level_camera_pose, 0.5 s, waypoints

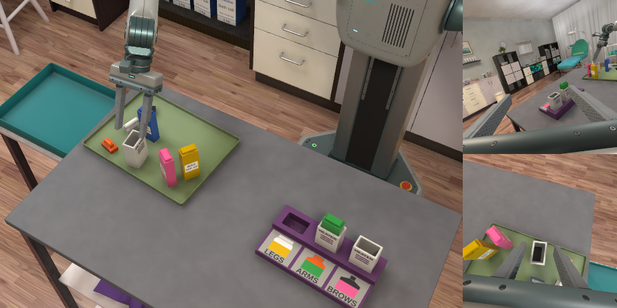R -274 1099 959, -18 89 -42, -92 0 40, 62. L 562 994 659, -95 7 -30, -29 12 95, 128. Base. Camera 1243, -1 78 62, 100 1 0
R431775490482589458408500540062 L641749415405507470471512595128 B500500500

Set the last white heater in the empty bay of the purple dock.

R432789490 L641748415
